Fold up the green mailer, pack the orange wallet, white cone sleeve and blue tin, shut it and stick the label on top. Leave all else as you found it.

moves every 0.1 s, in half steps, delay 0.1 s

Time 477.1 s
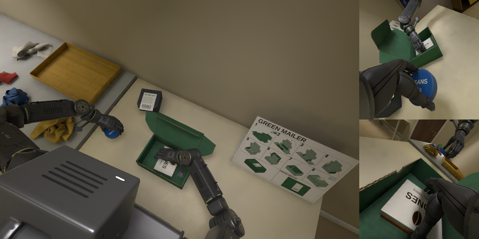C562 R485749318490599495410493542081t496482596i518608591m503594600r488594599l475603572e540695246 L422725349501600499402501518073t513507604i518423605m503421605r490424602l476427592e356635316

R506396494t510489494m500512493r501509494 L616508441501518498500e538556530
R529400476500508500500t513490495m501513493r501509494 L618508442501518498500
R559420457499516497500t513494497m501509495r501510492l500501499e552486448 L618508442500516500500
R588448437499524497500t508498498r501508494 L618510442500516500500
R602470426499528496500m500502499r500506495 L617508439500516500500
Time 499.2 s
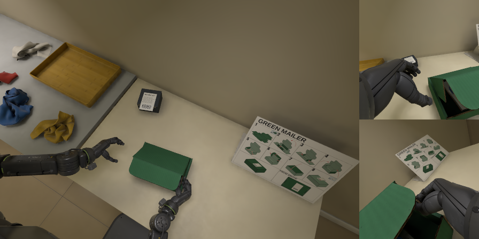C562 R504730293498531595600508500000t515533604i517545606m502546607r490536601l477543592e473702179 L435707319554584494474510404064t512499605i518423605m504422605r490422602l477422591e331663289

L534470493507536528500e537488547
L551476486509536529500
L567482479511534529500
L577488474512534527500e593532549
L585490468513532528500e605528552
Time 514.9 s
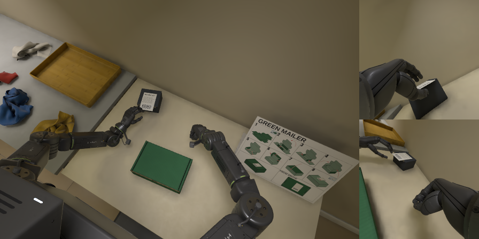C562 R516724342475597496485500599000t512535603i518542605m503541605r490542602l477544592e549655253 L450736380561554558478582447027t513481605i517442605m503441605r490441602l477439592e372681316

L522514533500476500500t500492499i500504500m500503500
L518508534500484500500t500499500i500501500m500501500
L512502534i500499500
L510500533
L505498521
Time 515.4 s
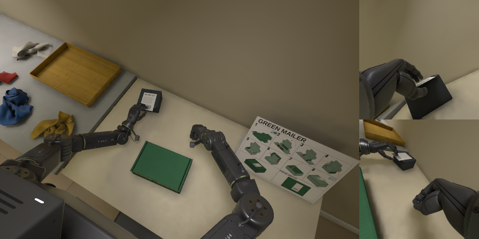C562 R516724342475597496485500599000t512535603i518542605m503541605r490542602l477544592e549655253 L454739389552554566486582444022t513478604i517443605m504442605r490442602l477440592e382685315

L503498510
hold
hold
hold
Lt500495500i500505500m500505500r500505500l499505500
hold
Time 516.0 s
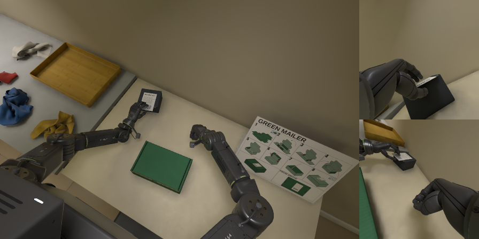C562 R516724342475597496485500599000t512535603i518542605m503541605r490542602l477544592e549655253 L455739391552554566486582444023t513478604i517443605m504442605r490442602l477440592e385685316

Lt500495500i500505500m500505500r500505500l500505500
Lt500496500i500505500m500505500r500505500l500505500
Lt500496500i500505500m500505500r500505500l500505500
Lt500496500i500505500m500505500r500506500l500505500
Lt500495500i500506500m499500500r500501500l500505500
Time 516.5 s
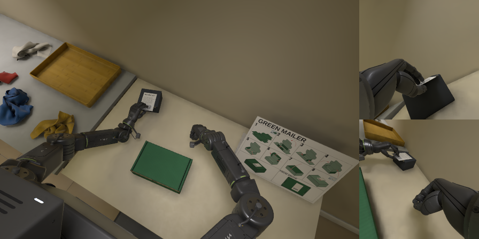C562 R516724342475597496485500599000t512535603i518542605m503541605r490542602l477544592e549655253 L455739391552554566486582444009t513472605i517450605m504450605r490449603l477448592e385685316

Lt500495500i500506500r500500499l500505500
Lt500494500i500505500l500505500
Lt500497499i500503499m501502499r500502499l500505500
Lt501491497i500506498m501504499l500503500
Lt501485493i499508496m501505498l501502499
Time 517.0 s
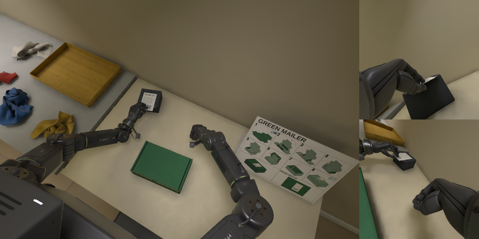C562 R516724342475597496485500599000t512535603i518542605m503541605r490542602l477544592e549655253 L455739391552554566486582445004t513470605i518456606m503451605r490450602l476455592e385685316

Lt502483493i499507497r500502499l501502499
Rt501502500 Lt501484494i499507497
L499492497t501487495i500508496
L498474493i500508496
L496448488i499508496
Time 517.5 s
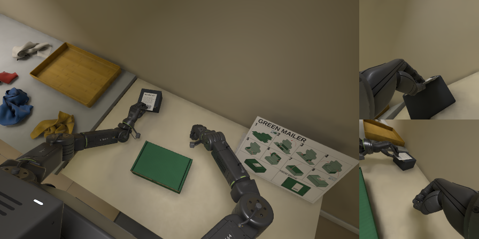C562 R516724342474597496485500599000t512535603i519542606m503541605r490542602l477544592e549655253 L455738391552554566486582445000t513466604i518457606m504453604r489452601l476456592e385685316

Rm500499500 L495420479i499507496
L492398474
L492390470
L493394472t503488495i499505497m500503499e438460508
L494408475e451464508
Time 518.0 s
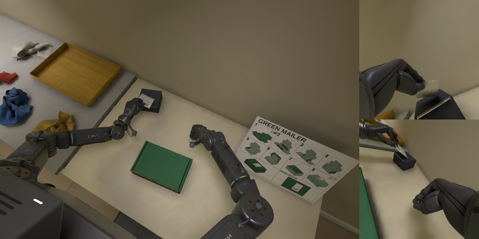C562 R516724342475597496485500599000t512535603i519542606m503541605r490542602l477544592e549655253 L453720387552555566486582444000t512466604i518459605m504453604r490452601l477458591e370680316

L498432482e468472508
L500460489
hold
Rt500502499 Lt503492497i500502498m500501499r500499501
hold
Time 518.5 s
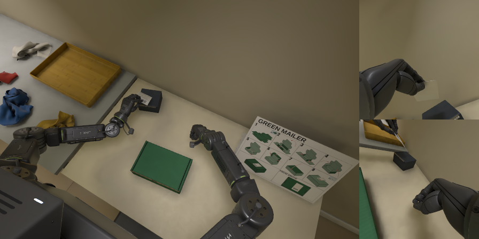C562 R516724342475597496485500599000t512535603i519542606m503541605r490542602l477544592e549655253 L453710384552554566486582444000t512466603i517459605m504454604r490452601l477458591e363674317

L499498497
R498498487501496498500 L504498482t503492498r500501500
R496496469503488492500 L515498458500504500500
R493494447504480489500 L528498427500508500500
R493492430505474485500 L537498401500510500500
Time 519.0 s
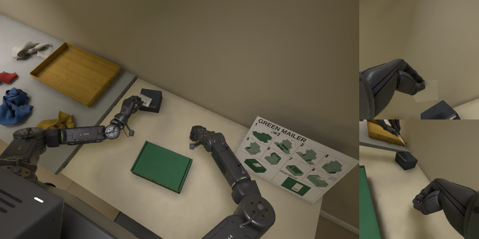C562 R516724339477597496481500598000t512535603i519542606m503541605r490542602l477544592e550655252 L454710380553554565485582444000t512466604i517459605m504453604r489452602l477458591e362675317

R492492421508470484500 L543498384500512500500
R491492418509468482500 L547498377500512500500t504491496i500503498m500503499r500501500e507524479
R491494416507468481500 L547500377501514498500t504489496i500504498e514526479
R491494418507468481500 L547500377501514498500t504488495i500505497e516530478
R490494425504470482500 L547500377501514498500i500505497r500501500e519532475
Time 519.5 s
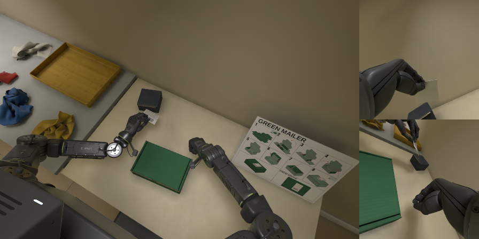C562 R515722323491600498460498592000t512535603i519542606m503541605r490542602l477544592e557652241 L464709355558554561480582446000t512466604i517459605m504454604r489453602l477458591e363679312

R491494435503474486500 L547498377500514500500i500505497
R493496453503482491500 L547498379500514500500i499505497r500501500
R497498473501490496500 L547500379500514500500
L547500379500514500500t503490497i499504498r500501500
L547500379500514500500t504488495i500505497m500503498r500501499e539538463
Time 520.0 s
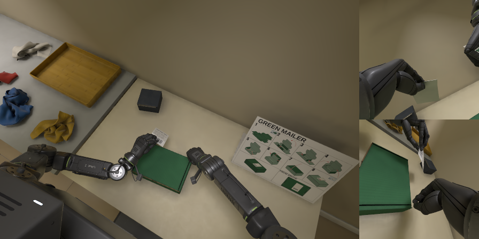C562 R514722312500600501447499585000t512535603i519542606m503541605r490542602l477544592e560649232 L474710331563554555476582448000t512466604i517459605m504454604r489454602l477458591e368687306

L541498389500512500500t504490497i500504498m500503499e537532466
L532498408500510500500t504491497i500503498m500502499r500501500
L522498436501508498500t503492497i500503498r500499500
L512500466i500503498
Li500502498r500500501
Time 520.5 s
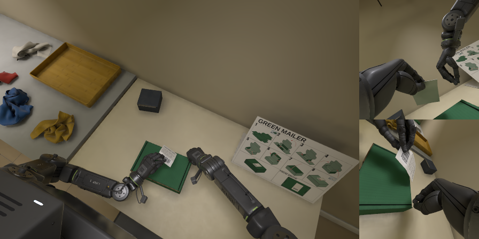C562 R514722312499600500447500585000t512535603i519542606m503541605r490542602l477544592e560649232 L484709308568554550471582450000t513466604i517459605m504454604r490455601l477458591e375694298

Li500502498r500499500
hold
Li500502498r500501500
Lt503492498r500500501
L498502499
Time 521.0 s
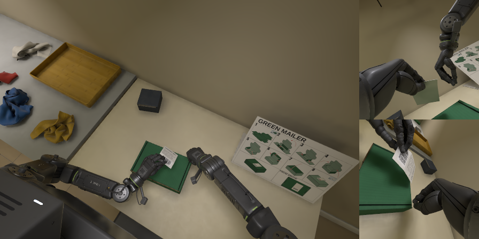C562 R514722312499600500447500585000t512535603i519542606m503541605r490542602l477544592e560649232 L484710308568554549471582451000t513466604i518459605m504454604r489454602l477458591e376695297

L498518499r500501500
L499538502500502500500
L497546501
L498544499
L494536492
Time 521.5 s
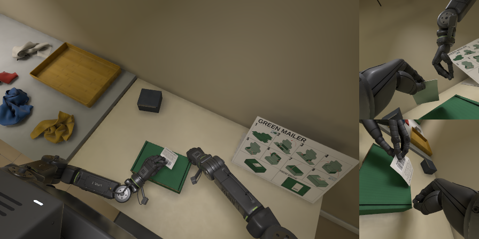C562 R514722312499600500447500585000t512535603i519542606m503541605r490542602l477544592e560649232 L484715308569554549471582451000t513466604i518459605m504454604r489455602l477458591e376695297

L490530486
L486528480
L486528478
L486528478
R494500500 L488528481
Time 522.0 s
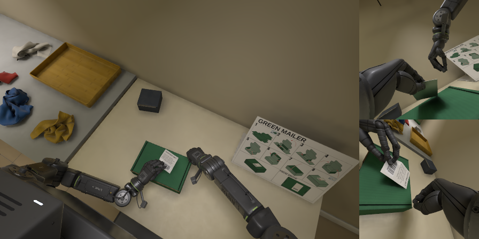C562 R514722312499600500447500585000t512535603i519542606m503541605r490542602l477544592e560649232 L482723305569554549471582451000t513466604i518459605m504454604r489455602l477458591e376696294

R470506506 L489530483
R444514514 L490530486
R413524525 L490532486
R393530533501502498500e459550564 L489532488
R389534533 L491532488
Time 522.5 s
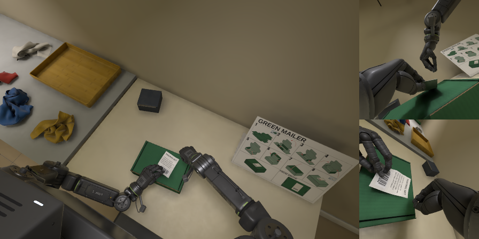C562 R504725315499600500447500585000t512535603i519542606m503541605r490542602l477544592e557653237 L480729301569554549471582451000t513466604i518458605m504454604r489455602l477458591e377697292

R398536530 L493530491
R430542518 L496522494
R463546508 L498512495499500502500
R487540502
R495530496
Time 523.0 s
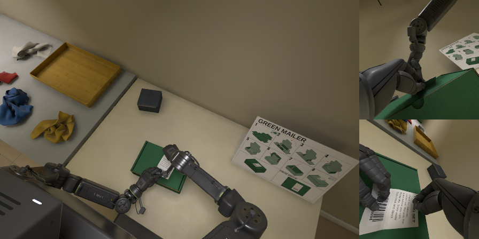C562 R488734320500600500447500585000t512535603i519542606m503541605r490542602l477544592e547664248 L479735300569554549471582451000t513466604i518458605m504454603r489455602l477458591e378698290

R495518490
R493514478 Lt504492497i499504498r500501500
R489510471 Lt504490496i499505497m500499501
R488506466 Lt504488495i499506497m500499501r500502499
R487506464 Lt503492497i500503498m500498501
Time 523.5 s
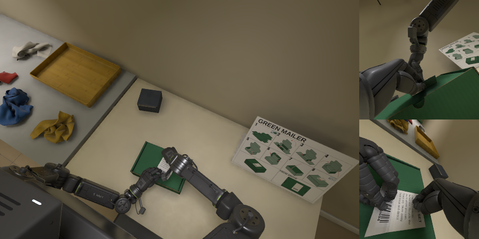C562 R486736317500600501447499585000t512535603i518542605m503540605r490542602l477544592e546666246 L479735300569554549470582450000t513467604i517458605m504455603r489456602l477458591e378698290

R487506466 Lt502495499i500502499m500498501
R487510470 Lr500499500
R492512476 L500498500t502495498
R496512482 Lt502494498
R498512487
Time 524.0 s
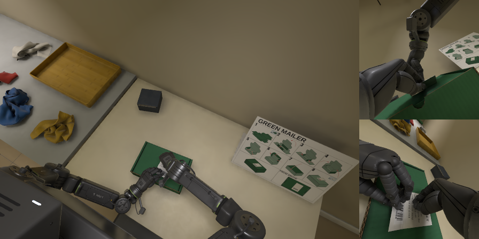C562 R484736312500600501447499585000t512535603i518542605m503540605r490542602l477544592e547669242 L479735300569554549470582451000t513467604i517458605m504453604r489456601l477458591e378698290

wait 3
Lt501497499i500501500
Lt499500500i500499500
Lt500501500m500499500r500499500l500499500
Lt500502500i500498500m500498500r500498500l500498500
Lt500502500i500497501m500497500r500497500l500497500
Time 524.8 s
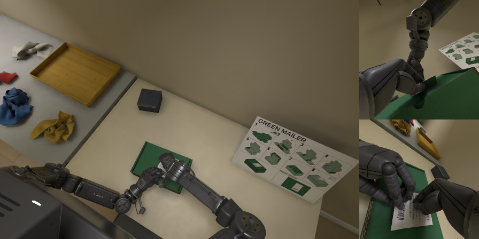C562 R484736311500600501447499585000t512535603i518542605m503540605r490542602l477544592e547669242 L479735300569554549470582451000t513468604i517458605m504453605r489456601l477457591e378698290

Lt500503500i500495501m500496500r500496500l500496500
Lt500509500i500486501m500491501r500492500l499491500
Lt500511500i500487500m500493501r500491501l499489500
Lt500510499m500497500
Ll500494500
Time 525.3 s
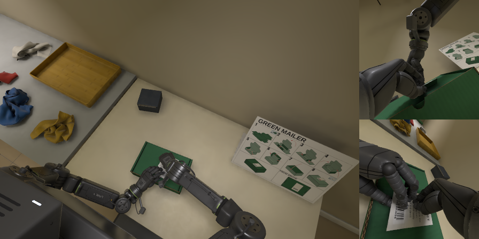C562 R484736311500600501447499585000t512535603i518542605m503540605r490542602l477544592e547669242 L479735300569554549470582451016t513476604i517449606m504444605r489447602l477448591e378698290

Lt500507500
R500512494 Lt500507501
Rt500502499 L496498492
L493496489t500507502
Rt501507498i500496499m500499500 L489496483
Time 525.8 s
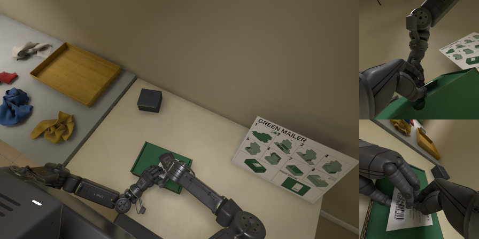C562 R484737311500600501447499585000t512535603i518541605m504540604r490542602l477544592e547669242 L479734300569554549471582451021t513478603i517444606m504444605r489444602l477442591e378698290

Rt502513495i499494497m500498499 L486496478t500507501
Ri499494497 L483498475t500506501
Ri499493497 L485500476e486504480
Rt502512496i498493497 L486502474t499503501e485504476
Ri498493497 L486502474
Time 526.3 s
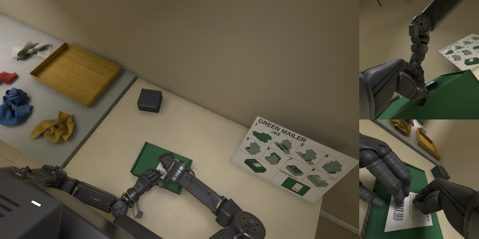C562 R483737311500600501447499585000t512537602i519541605m503539604r490542602l477544592e547669242 L477734296569554549470582451024t513481605i517444606m504444605r489444602l477442591e376698288

L484500473t500504501
L483500475e486500480
L486500478e488502481
Rt502502499i500497499m501500500 Lt500506500e490500486
Rt501500500i501499500m500501501
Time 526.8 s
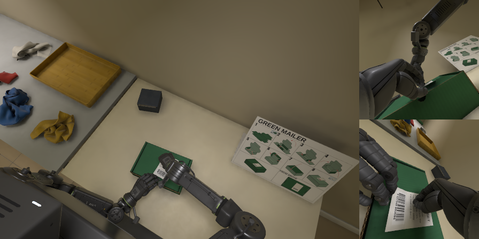C562 R483737311500600501447499585000t511538603i517541605m503540604r490542602l477544592e547669242 L473734291569554549470582451022t513478605i517444606m504444605r489444602l477442591e373698283

Rt501500500 Lt500499500
Rt501503498i500498499 Lt500495500
Rt502509496i499495498m500499499
Rt502512495i499493497m500498499
Rt503512496 L499496496t500501500i500498500m500497501r500497500l500497500
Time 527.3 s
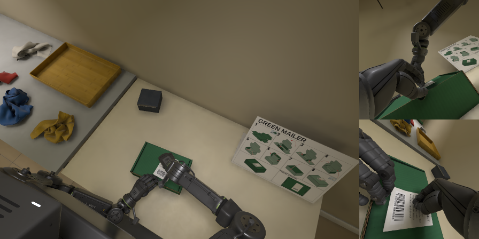C562 R483737311500600501447499585000t512537603i518541605m503540604r490542602l477544592e547669242 L473734290569554549470582451021t513478605i517444606m504444605r489444602l477442591e372698283

L491482482t500508500i500492500m500492501r500491500l500492500
Rt503511496i498493497 L478462465t500513499i500487499m500486500r500490500l500487500e469494474
R500510487 L456440455501498498500t500517500i500484500m500485500r500488500l501487500e443486463
R498508480498498499500 L436426459i500488500m500488500r500487500l501491500
R496508475 L419422476t500507500
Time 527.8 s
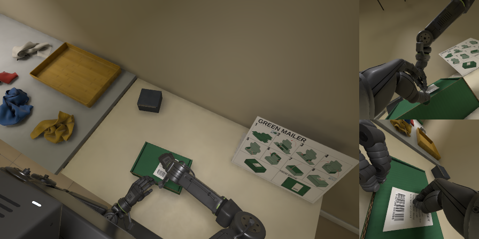C562 R483736311500600501447499585000t511538603i518542605m503541605r490542602l477544592e547669242 L469727285568554549471582450051t512492605i517429606m504429606r489431602l477427592e368697279

R493506472t502502500i500496499m501499500 L411426494e409446506
R490506469t501499500i500498499m501500500 L417438507l499498499e416444504
R488506468i500498499m500501500 L432452508e434450502
R488506466t501500499 L458472504
R488506466 L480486502l500501501
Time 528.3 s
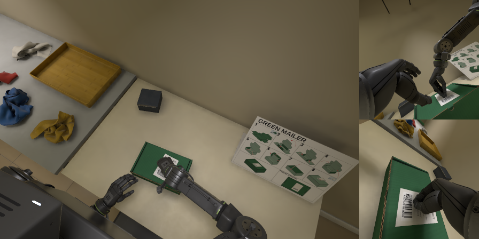C562 R482737306500600500447499585000t511536603i518542605m504541605r490542602l477544592e548670239 L453714284568554549471582450059t512497605i517425606m504425606r489424602l477424591e350687279

R488506468i500499500
R488506468e503504486 Ll501501500
R488506468i501499500 Ll500499500
R488506468m500499501
R492506476
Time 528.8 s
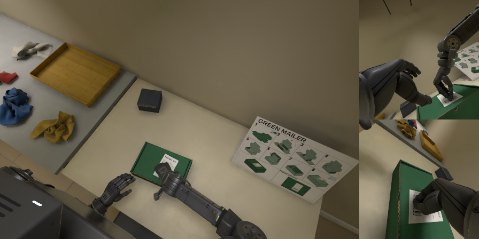C562 R479737300500600501447499585000t512536603i518542605m503541605r490542602l477544592e548671235 L451712284568554549471582450059t512497605i517425606m504425606r489424602l477423591e347685279

Rm500499500
hold
hold
R502482494t500501500m500501500
R505456493t500492501i501507502m499509502r499508502l498507502
R525432490t500477502i501522503m499519502r499520502l497517502
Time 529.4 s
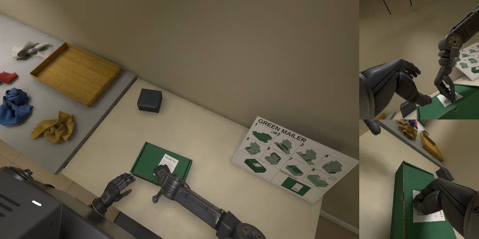C562 R478737297500600500447500585000t512536603i519542605m503541605r490542602l477544592e548672234 L451712284568554549471582450059t512497605i517425606m504425606r489424602l477423591e347685279

R548424483t500468501i499532501m501528501r499528500l499529499
R572428475t500474500i499527499r501521499
R587436469t500486499i499517497m501514499
R595442465i499507498m500509499r501508499l502506498
R597446466i499504497
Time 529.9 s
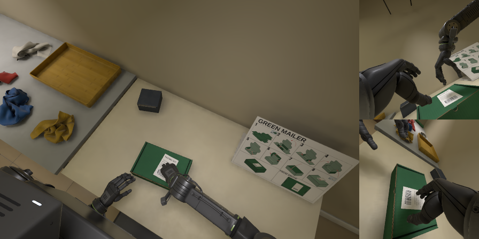C562 R489722294500600500447500585056t512504604i519573608m503570606r489571603l475574592e557660226 L451712284569554549471582451059t512497605i517425606m504425606r489424602l477423591e347685279

R595446465t501500500i499502498
R592448469i500501499l500501500
R577456474
R560466479
R534480487
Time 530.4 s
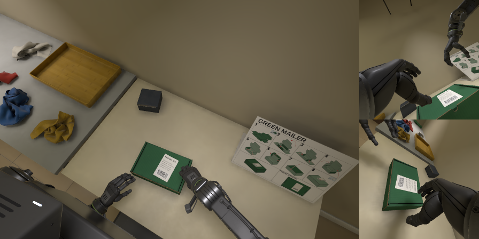C562 R510710287500600500447500584061t513503604i518576605m503576606r490576602l477577591e563644210 L451712284568554549471582451059t512497605i517425606m504425606r489424602l477423591e347685279

hold
R503498499
hold
hold
hold
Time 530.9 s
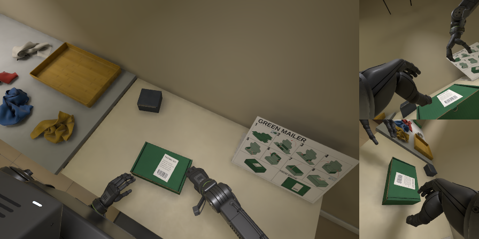C562 R514708286500600500447500585061t513503604i518576605m503576606r490576602l477577591e563641206 L451712284568554549471582451059t512497605i517425606m504425606r489424602l477423591e347685279

hold
hold
hold
hold
hold
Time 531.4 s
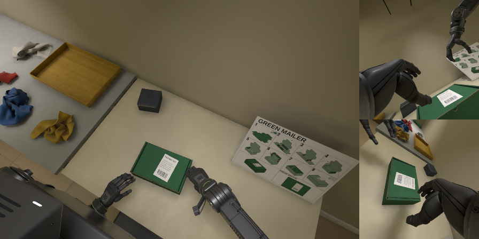C562 R514708286500600500447500585061t513503604i518576605m503576606r490576602l477577591e563641206 L451712284568554549471582451059t512497605i517425606m504425606r489424602l477423591e347685279

hold
hold
hold
hold
hold
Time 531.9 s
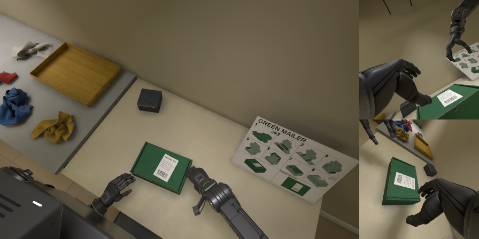C562 R514708286500600500447500585061t513503604i518576605m503576606r490576602l477577591e563641206 L451712284568554549471582451059t512497605i517425606m504425606r489424602l477423591e347685279

done
